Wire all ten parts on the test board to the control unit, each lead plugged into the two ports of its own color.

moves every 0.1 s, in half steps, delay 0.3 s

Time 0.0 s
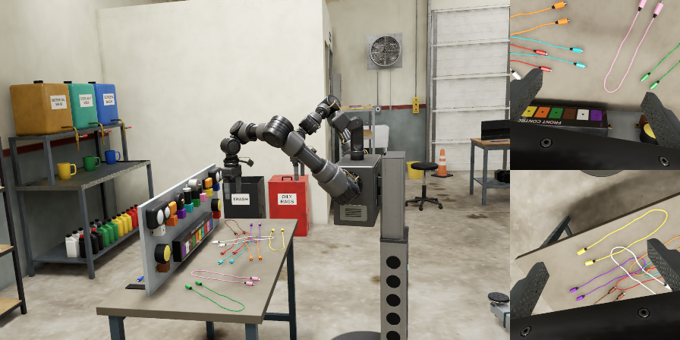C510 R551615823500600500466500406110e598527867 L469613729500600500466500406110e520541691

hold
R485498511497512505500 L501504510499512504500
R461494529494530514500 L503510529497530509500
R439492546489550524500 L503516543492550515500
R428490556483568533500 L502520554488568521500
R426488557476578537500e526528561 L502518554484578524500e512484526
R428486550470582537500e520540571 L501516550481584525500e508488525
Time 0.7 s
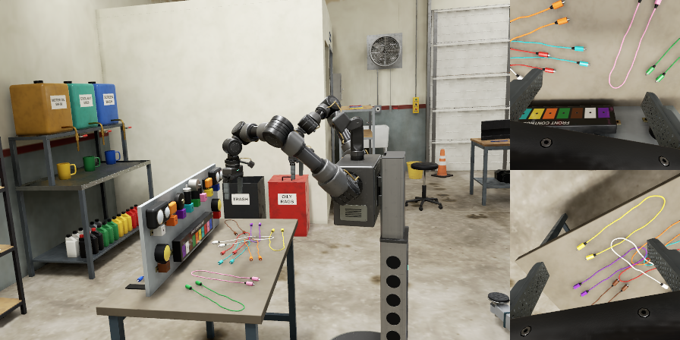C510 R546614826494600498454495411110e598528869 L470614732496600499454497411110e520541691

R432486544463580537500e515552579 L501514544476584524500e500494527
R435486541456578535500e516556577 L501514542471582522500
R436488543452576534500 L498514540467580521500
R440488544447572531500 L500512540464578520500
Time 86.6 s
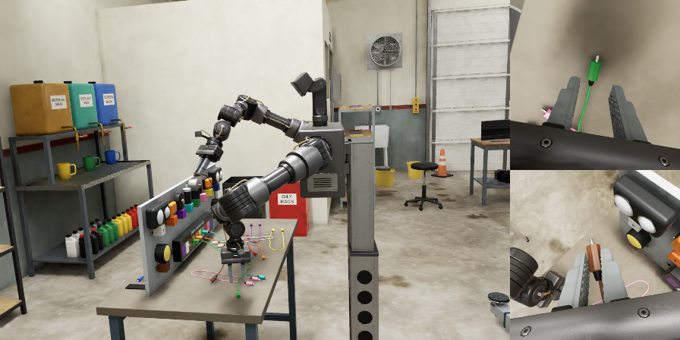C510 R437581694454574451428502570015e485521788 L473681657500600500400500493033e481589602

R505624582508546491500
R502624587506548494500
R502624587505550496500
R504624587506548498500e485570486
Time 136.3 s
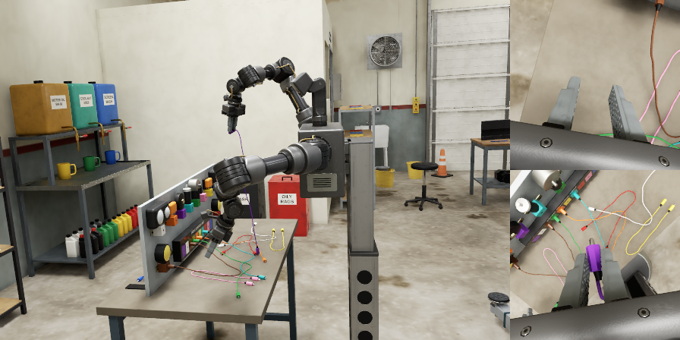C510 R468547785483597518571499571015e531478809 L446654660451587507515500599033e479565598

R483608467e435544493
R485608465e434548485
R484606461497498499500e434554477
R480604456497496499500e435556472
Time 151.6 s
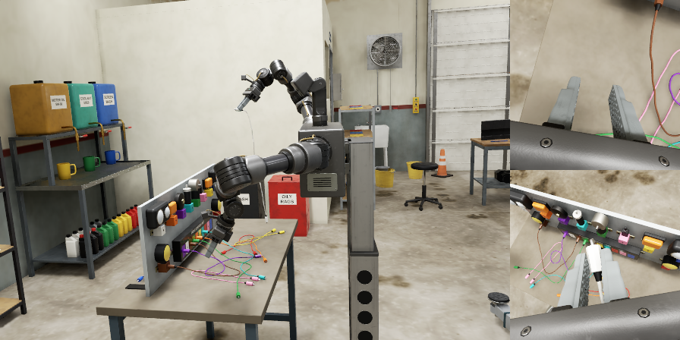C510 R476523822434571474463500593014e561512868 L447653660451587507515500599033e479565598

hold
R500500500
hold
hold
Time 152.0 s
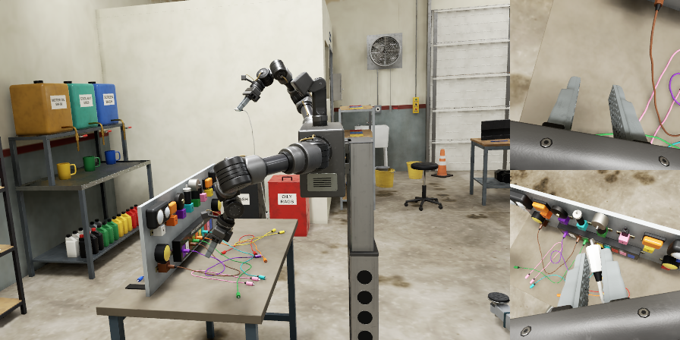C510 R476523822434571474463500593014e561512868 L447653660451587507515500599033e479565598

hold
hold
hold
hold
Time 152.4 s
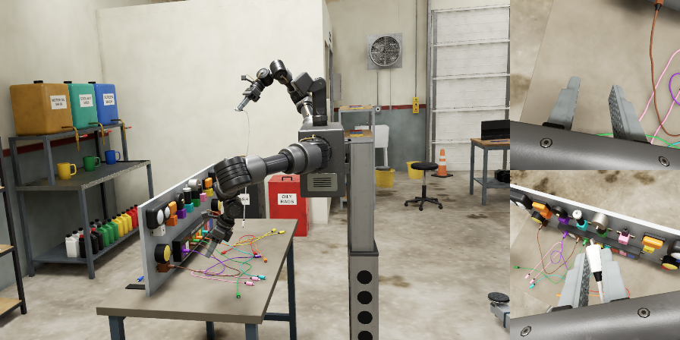C510 R476523822434571474463500593014e561512868 L447653660451587507515500599033e479565598

hold
hold
hold
hold
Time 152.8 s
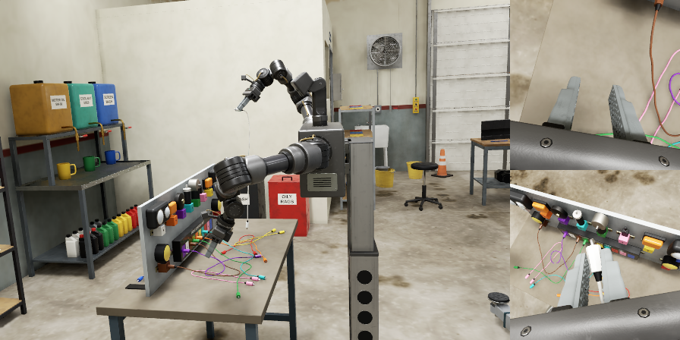C510 R476523822434571474463500593014e561512868 L447653660451587507515500599033e479565598

hold
hold
hold
hold
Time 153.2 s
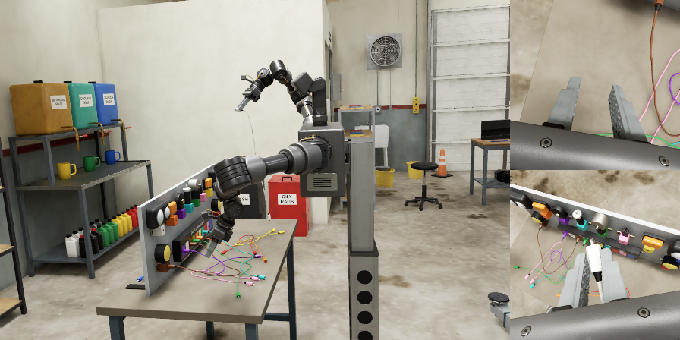C510 R476523822434571474463500593014e561512868 L447653660451587507515500599033e479565598

hold
hold
hold
hold
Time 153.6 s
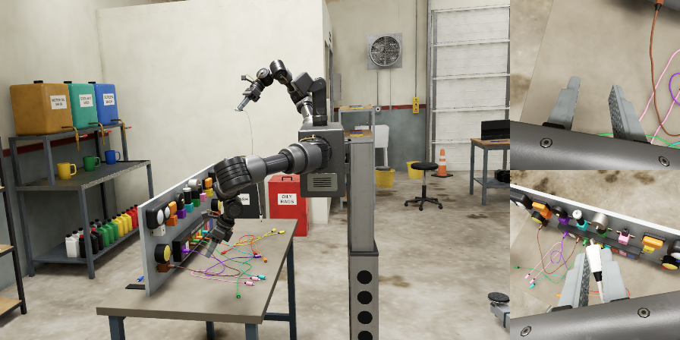C510 R476523822434571474463500593014e561512868 L447653660451587507515500599033e479565598

hold
hold
hold
hold
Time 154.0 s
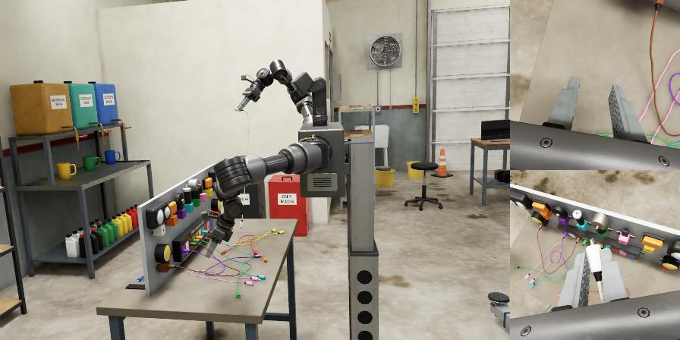C510 R476523822434571474463500593014e561512868 L447653660451587507515500599033e479565598

hold
hold
hold
hold
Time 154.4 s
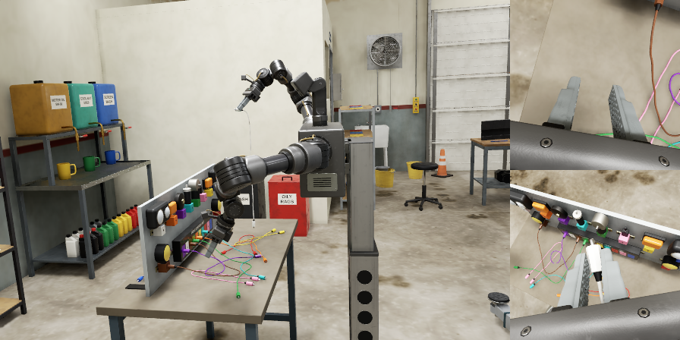C510 R476523822434571474463500593014e561512868 L447653660451587507515500599033e479565598

hold
hold
hold
hold
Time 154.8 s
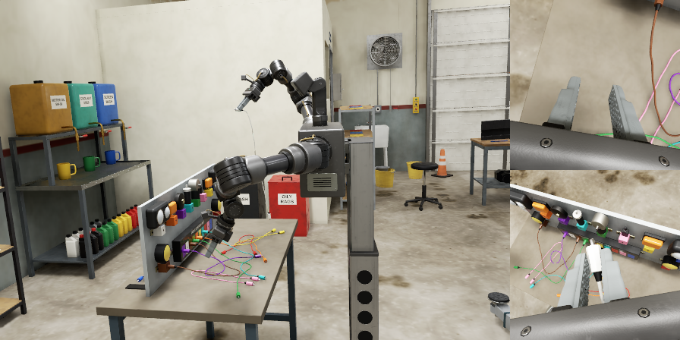C510 R476523822434571474463500593014e561512868 L447653660451587507515500599033e479565598

hold
hold
hold
hold
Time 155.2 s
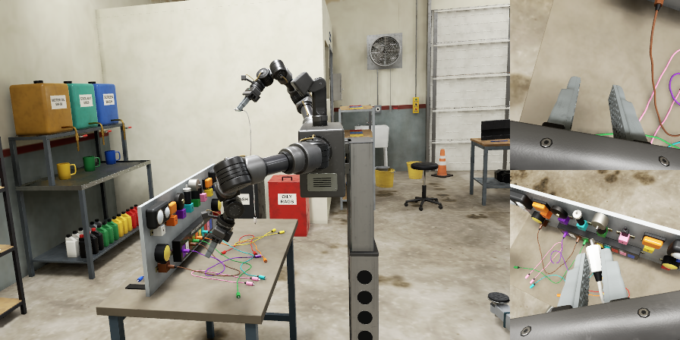C510 R476523822434571474463500593014e561512868 L447653660451587507515500599033e479565598

hold
hold
hold
hold
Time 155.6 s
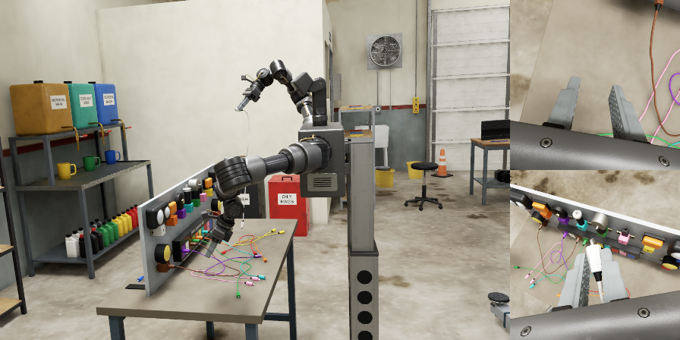C510 R476523822434571474463500593014e561512868 L447653660451587507515500599033e479565598

hold
hold
hold
hold
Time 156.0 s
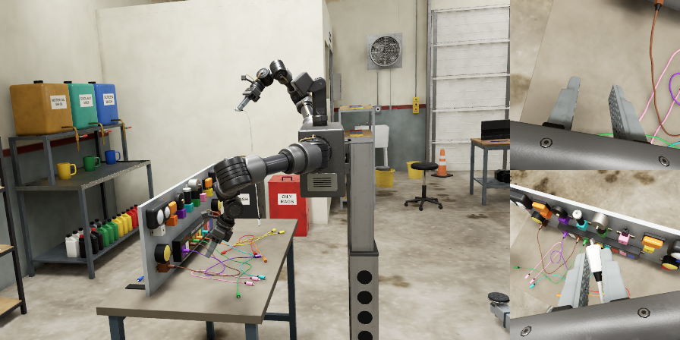C510 R476523822434571474463500593014e561512868 L447653660451587507515500599033e479565598

hold
hold
hold
hold
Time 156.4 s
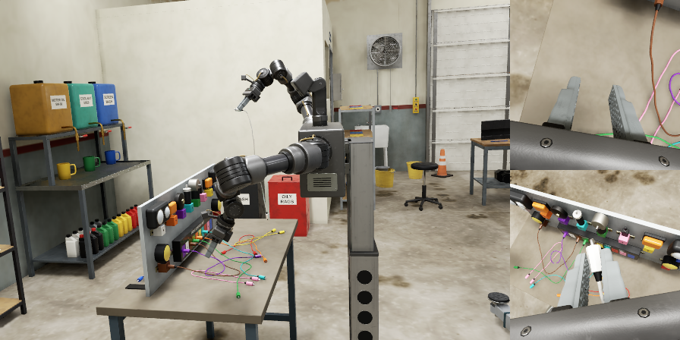C510 R476523822434571474463500593014e561512868 L447653660451587507515500599033e479565598

hold
hold
hold
hold
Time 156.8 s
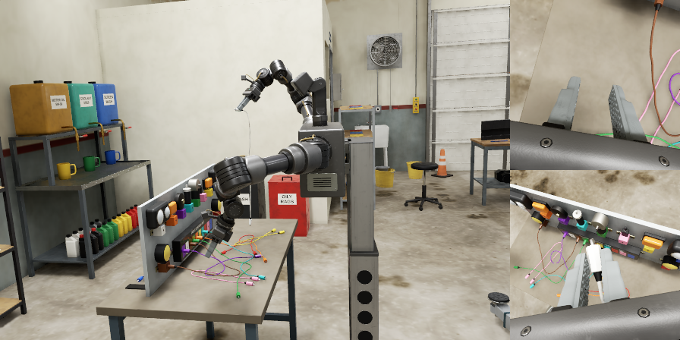C510 R476523822434571474463500593014e561512868 L447653660451587507515500599033e479565598

hold
hold
hold
hold
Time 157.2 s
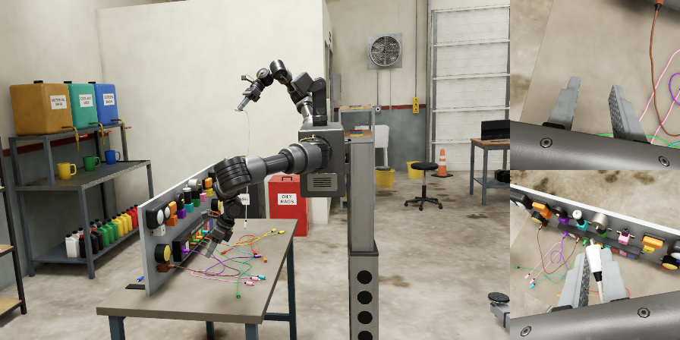C510 R476523822434571474463500593014e561512868 L447653660451587507515500599033e479565598

hold
hold
hold
hold
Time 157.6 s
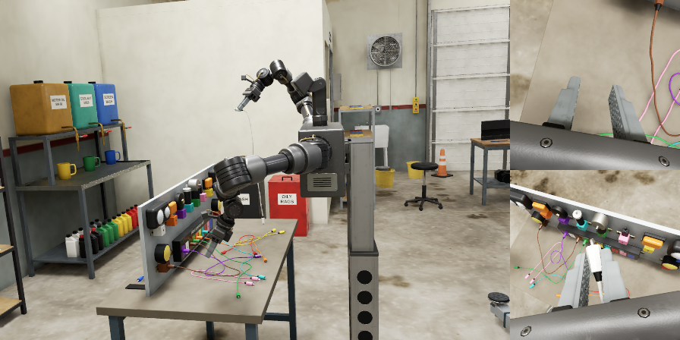C510 R476523822434571474463500593014e561512868 L447653660451587507515500599033e479565598

hold
hold
hold
hold
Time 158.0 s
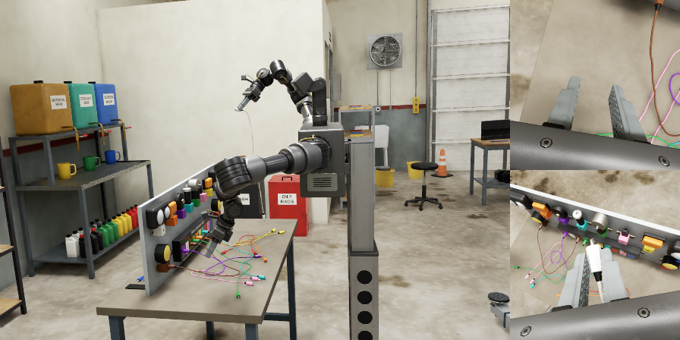C510 R476523822434571474463500593014e561512868 L447653660451587507515500599033e479565598

hold
hold
hold
hold
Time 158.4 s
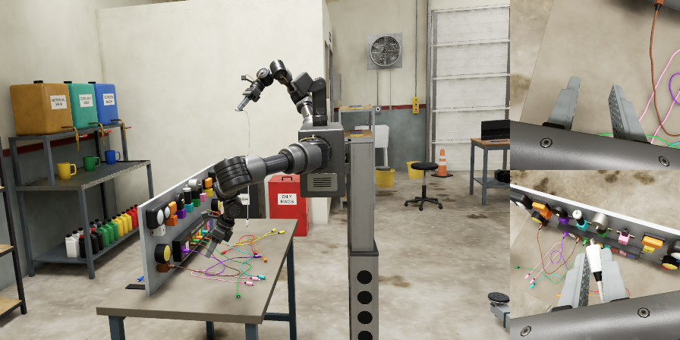C510 R476523822434571474463500593014e561512868 L447653660451587507515500599033e479565598

hold
hold
hold
hold
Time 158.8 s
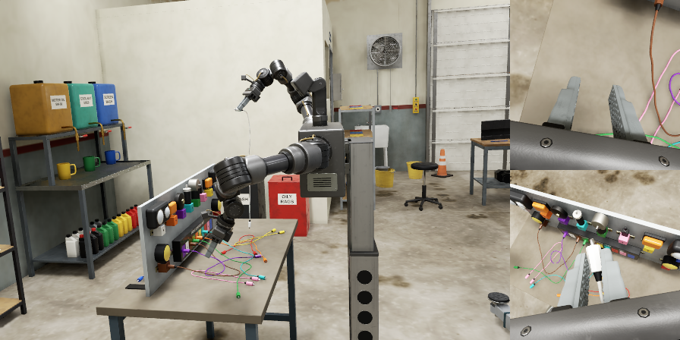C510 R476523822434571474463500593014e561512868 L447653660451587507515500599033e479565598

hold
hold
hold
hold
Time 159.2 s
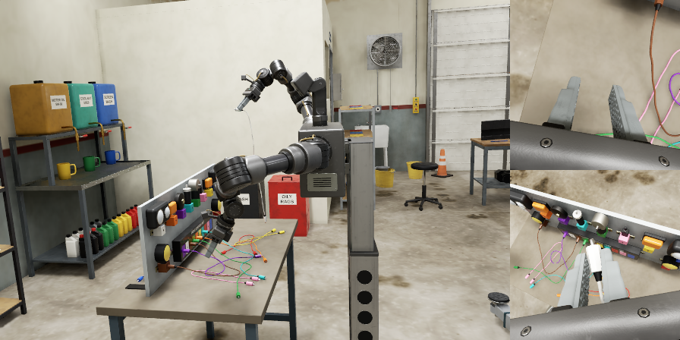C510 R476523822434571474463500593014e561512868 L447653660451587507515500599033e479565598

hold
hold
hold
hold
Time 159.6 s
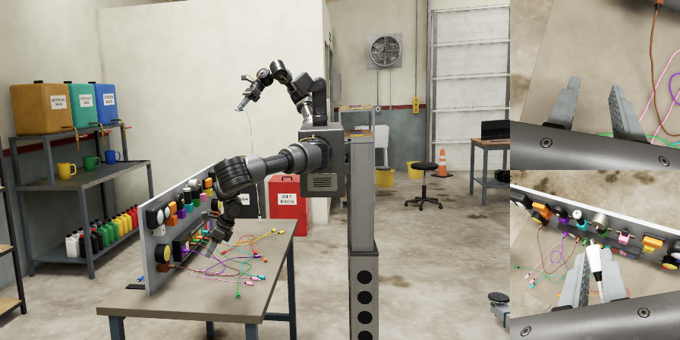C510 R476523822434571474463500593014e561512868 L447653660451587507515500599033e479565598

hold
hold
hold
hold
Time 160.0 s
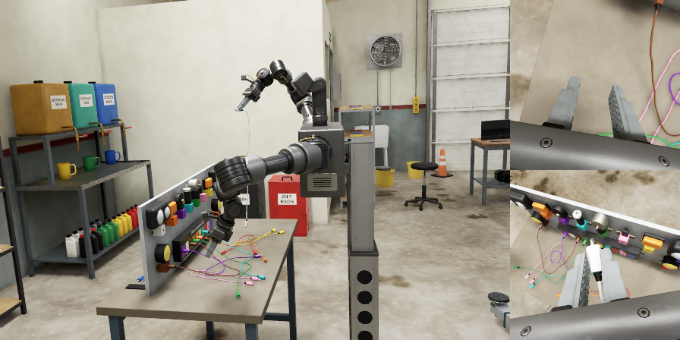C510 R476523822434571474463500593014e561512868 L447653660451587507515500599033e479565598

hold
hold
hold
hold
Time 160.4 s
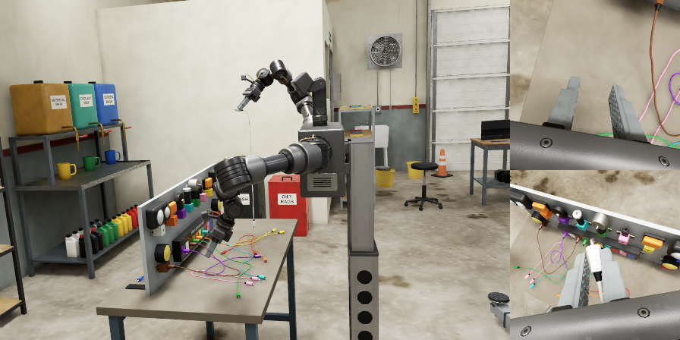C510 R476523822434571474463500593014e561512868 L447653660451587507515500599033e479565598

hold
hold
hold
hold
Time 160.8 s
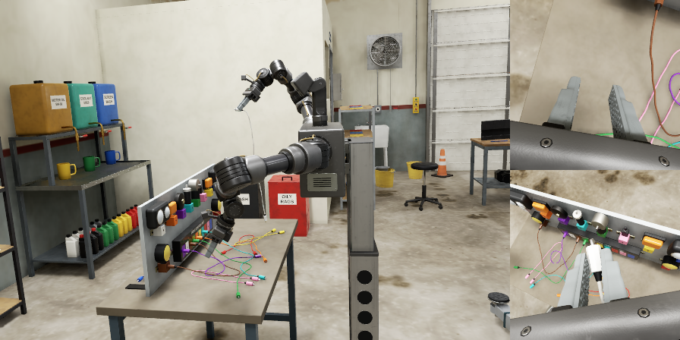C510 R476523822434571474463500593014e561512868 L447653660451587507515500599033e479565598

hold
hold
hold
hold
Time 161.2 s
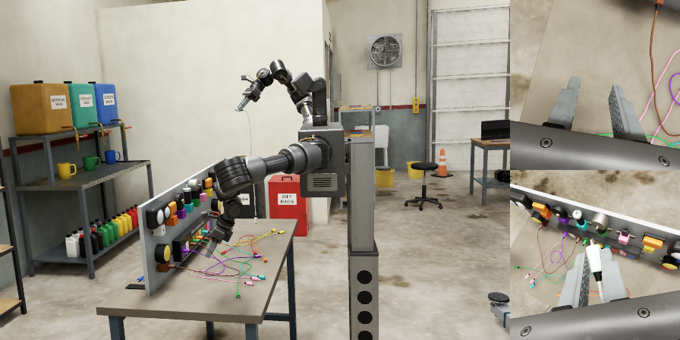C510 R476523822434571474463500593014e561512868 L447653660451587507515500599033e479565598

hold
hold
hold
hold
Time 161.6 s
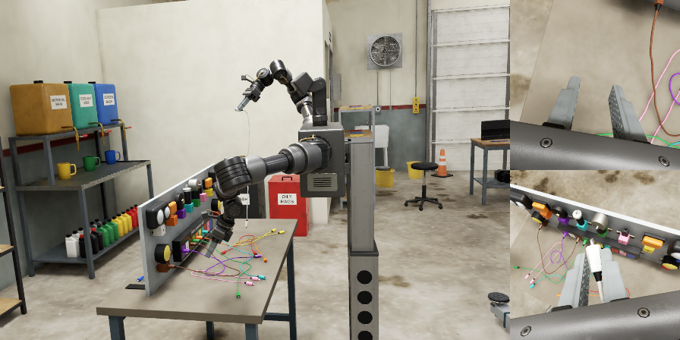C510 R476523822434571474463500593014e561512868 L447653660451587507515500599033e479565598

hold
hold
hold
hold
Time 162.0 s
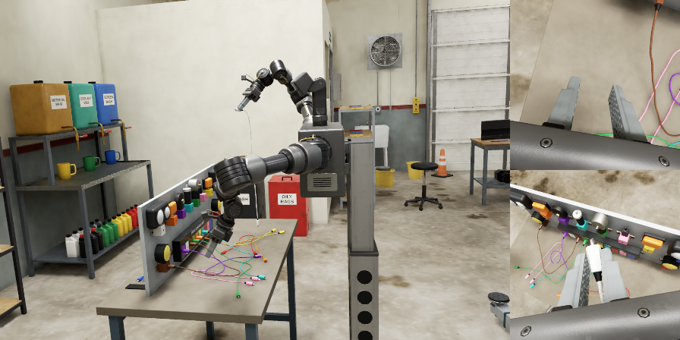C510 R476523822434571474463500593014e561512868 L447653660451587507515500599033e479565598

hold
hold
hold
hold
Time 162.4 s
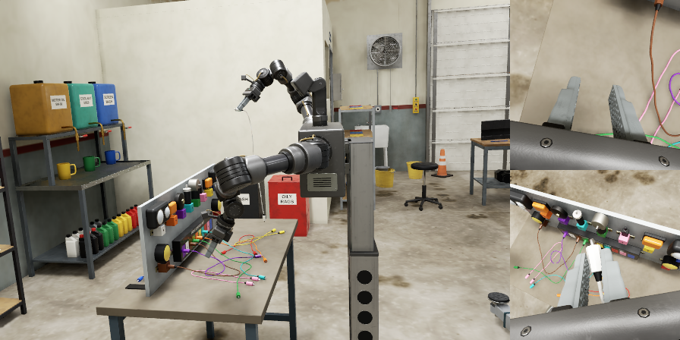C510 R476523822434571474463500593014e561512868 L447653660451587507515500599033e479565598

hold
hold
hold
hold
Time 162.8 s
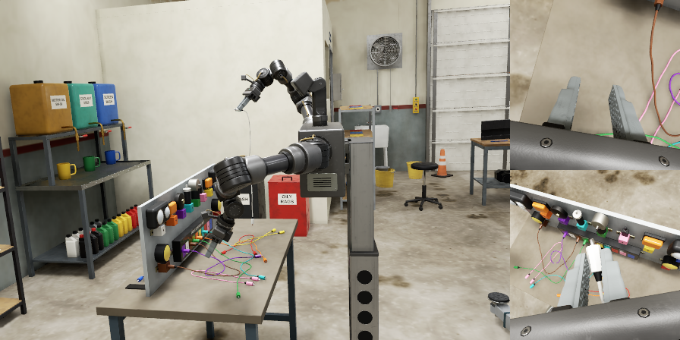C510 R476523822434571474463500593014e561512868 L447653660451587507515500599033e479565598

hold
hold
hold
hold
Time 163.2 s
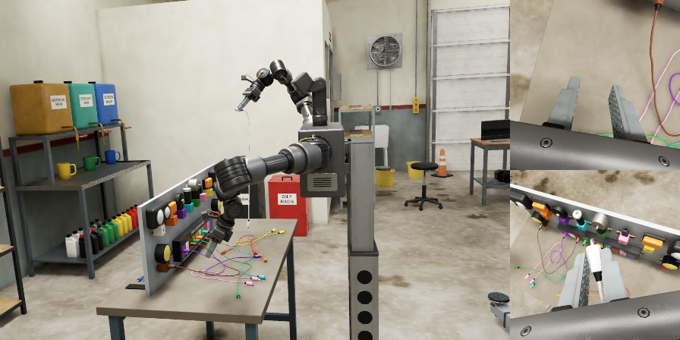C510 R476523822434571474463500593014e561512868 L447653660451587507515500599033e479565598

hold
hold
hold
hold
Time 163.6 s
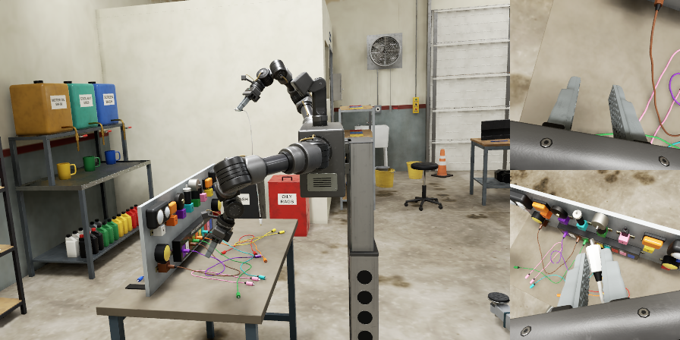C510 R476523822434571474463500593014e561512868 L447653660451587507515500599033e479565598

hold
hold
hold
hold
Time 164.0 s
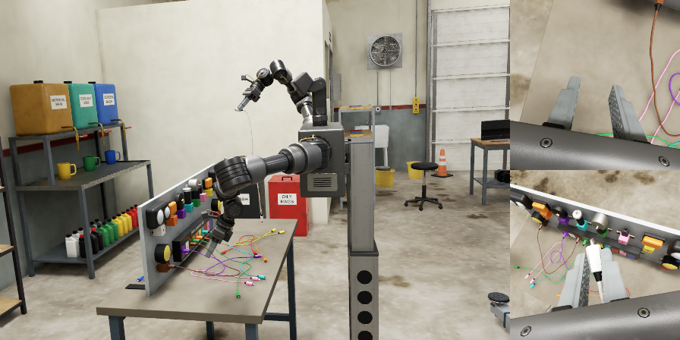C510 R476523822434571474463500593014e561512868 L447653660451587507515500599033e479565598

hold
hold
hold
hold
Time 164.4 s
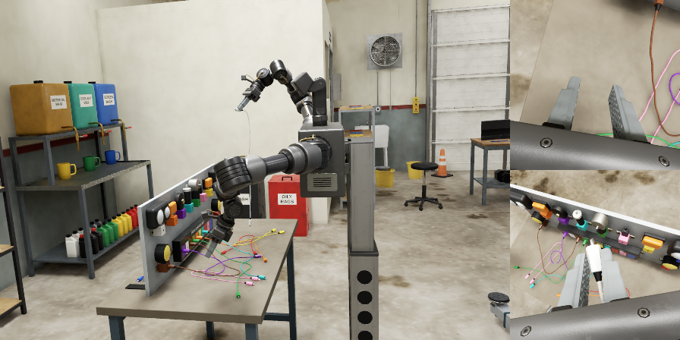C510 R476523822434571474463500593014e561512868 L447653660451587507515500599033e479565598

hold
hold
hold
hold
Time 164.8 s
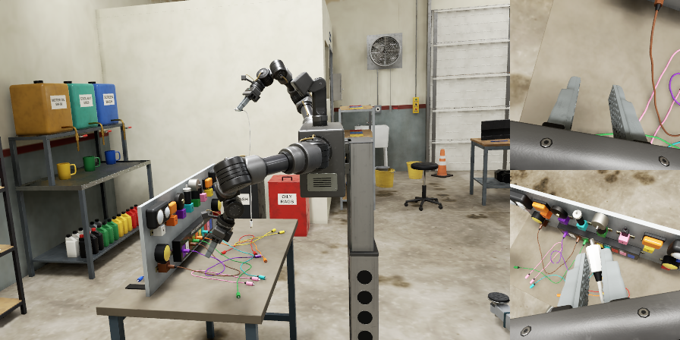C510 R476523822434571474463500593014e561512868 L447653660451587507515500599033e479565598

hold
hold
hold
hold
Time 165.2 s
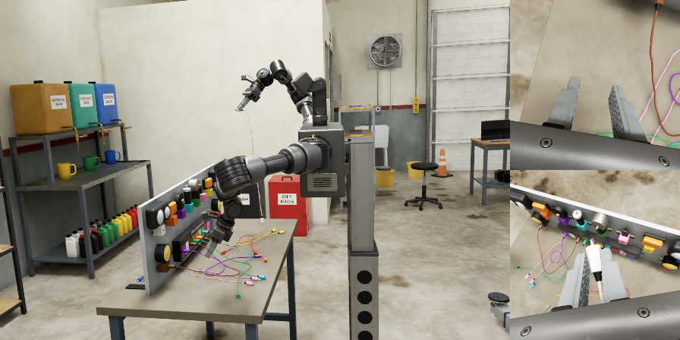C510 R476523822434571474463500593014e561512868 L447653660451587507515500599033e479565598

hold
hold
hold
hold
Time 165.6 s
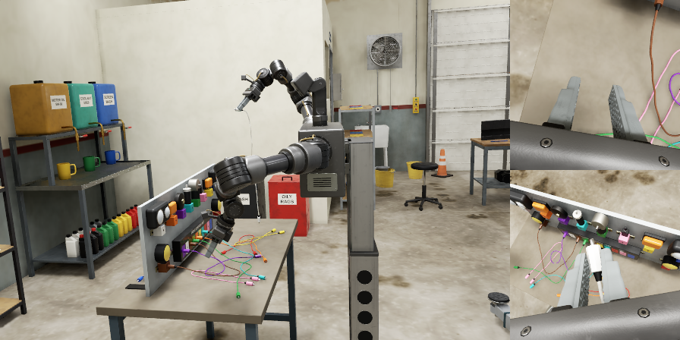C510 R476523822434571474463500593014e561512868 L447653660451587507515500599033e479565598

hold
hold
hold
hold
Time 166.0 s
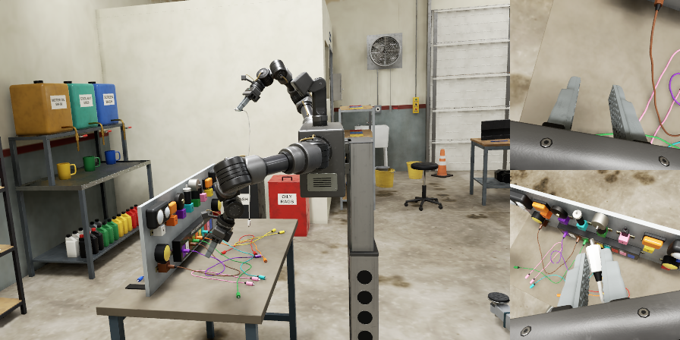C510 R476523822434571474463500593014e561512868 L447653660451587507515500599033e479565598

hold
hold
hold
hold
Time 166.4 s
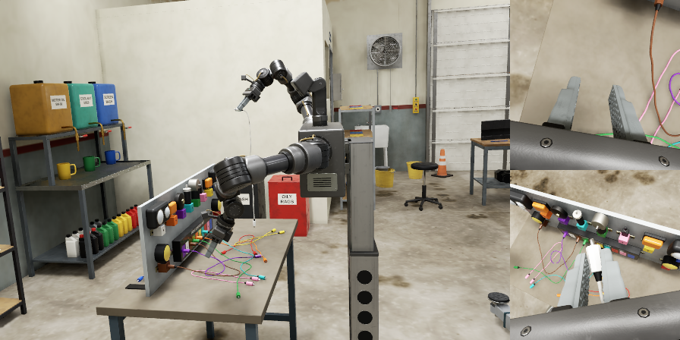C510 R476523822434571474463500593014e561512868 L447653660451587507515500599033e479565598

hold
hold
R493510477503502491500
R486522454507502483500e478450463
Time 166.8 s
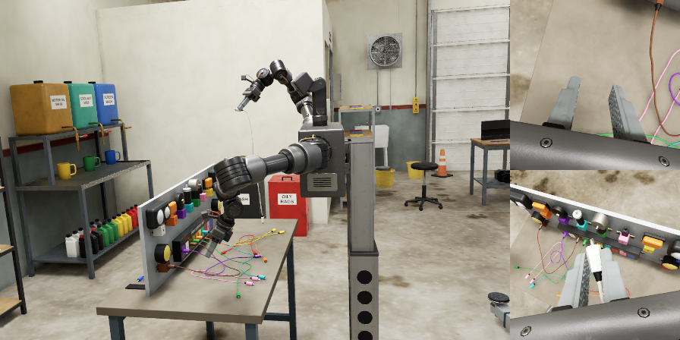C510 R476523822434571474463500593014e561512868 L447653660451587507515500599033e479565598

R477534426511504476500e459434444
R472538410511504474500e447432433
R469542401510506472500e437430421
R470542405508506472500e435434414
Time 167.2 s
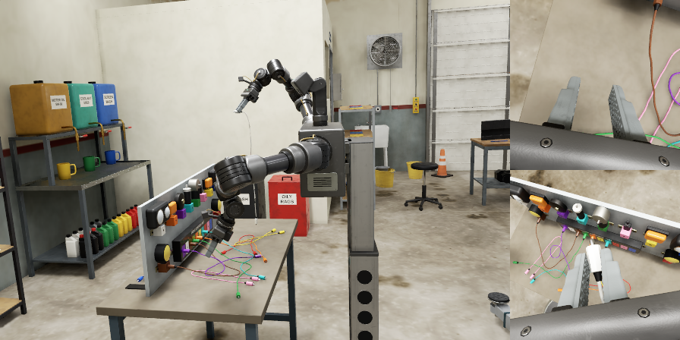C510 R474526817439576477464500593014e558508865 L447653660451587507515500599033e479565598

R471542407509508474500e427446410
R471542407507508477500e418458406
R469544403507508477500e424462400
R469544403507508477500e431466394
